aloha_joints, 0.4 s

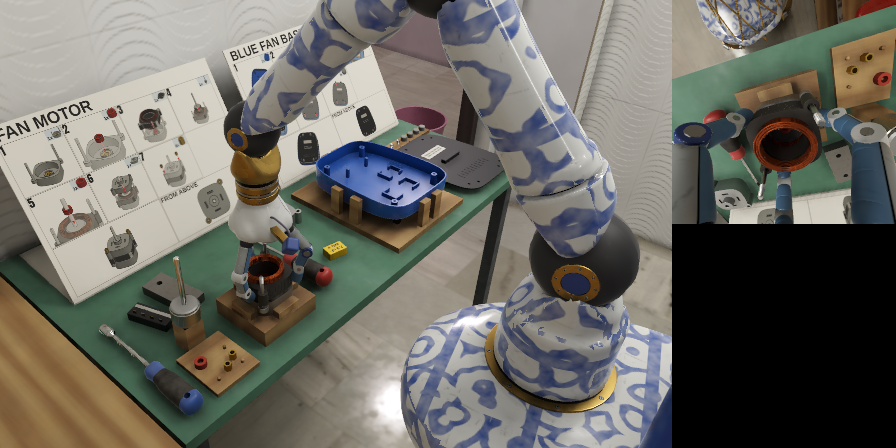R joints 0 28 0 112 0 40 -30, 485 -5 75, -1 -1 -100, 87 49 -1, 75, tips 0 -47 146, 39 22 147, -39 22 146. Torso joints 514. Base. Camera 81 585 682, 35 -73 -58, -90 -44 1
[0.003, 0.496, -0.005, 1.954, -0.007, 0.702, -0.518, 0.53, 0.000, -0.047, 0.146, 0.039, 0.022, 0.147, -0.039, 0.022, 0.146, 0.514, 0.000, 0.000, 0.000]

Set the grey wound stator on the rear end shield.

[0.004, 0.504, -0.004, 1.960, -0.007, 0.685, -0.518, 0.49, 0.000, -0.048, 0.146, 0.040, 0.022, 0.146, -0.040, 0.022, 0.146, 0.514, 0.000, 0.000, 0.000]
